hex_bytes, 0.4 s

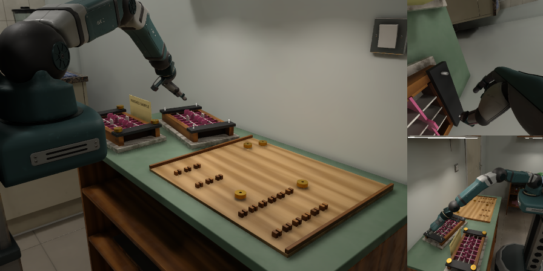R -97 322 1409, 57 77 30, -47 0 88, 32, tips 15 14 125, 15 79 126, 6 44 74. Base. Camera 1254, 0 33 94, 100 1 0

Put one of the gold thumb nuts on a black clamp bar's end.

7C064182A8848DF932BDA7FF83D8008047BA806800800800800800800
